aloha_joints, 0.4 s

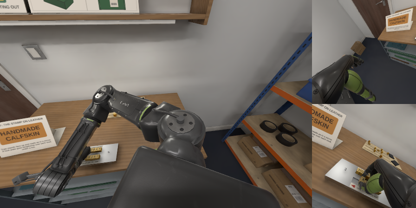R joints 82 22 -111 108 44 -108 157, 468 -139 55, 26 -6 -96, 45 -88 17, 5, tips 15 33 124, 16 61 125, 6 45 62, -10 44 55, -22 42 51. L joints 100 84 -53 124 93 -100 39, 350 353 384, 0 0 -100, -100 0 0, 96, tips 15 12 123, 21 -106 124, 4 -106 125, -13 -107 122, -28 -104 102. Torso joints 420. Base. Head -70 42. Camera 51 -76 596, 25 -70 -67, -94 -34 0
[1.740, 1.470, -0.928, 2.164, 1.628, -1.737, 0.685, 1.00, 0.015, 0.012, 0.123, 0.021, -0.106, 0.124, 0.004, -0.106, 0.125, -0.013, -0.107, 0.122, -0.028, -0.104, 0.102, 1.427, 0.378, -1.936, 1.879, 0.775, -1.885, 2.736, 0.05, 0.015, 0.033, 0.124, 0.016, 0.061, 0.125, 0.006, 0.045, 0.062, -0.010, 0.044, 0.055, -0.022, 0.042, 0.051, 0.420, 0.000, 0.000, 0.000, -1.222, 0.738]

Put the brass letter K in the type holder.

[1.740, 1.470, -0.928, 2.164, 1.628, -1.737, 0.685, 1.00, 0.015, 0.012, 0.123, 0.021, -0.106, 0.124, 0.004, -0.106, 0.125, -0.013, -0.107, 0.122, -0.028, -0.104, 0.102, 1.416, 0.369, -1.932, 1.854, 0.799, -1.887, 2.712, 0.00, 0.017, 0.045, 0.121, 0.017, 0.050, 0.121, 0.006, 0.045, 0.062, -0.010, 0.044, 0.055, -0.022, 0.041, 0.051, 0.420, 0.000, 0.000, 0.000, -1.222, 0.738]
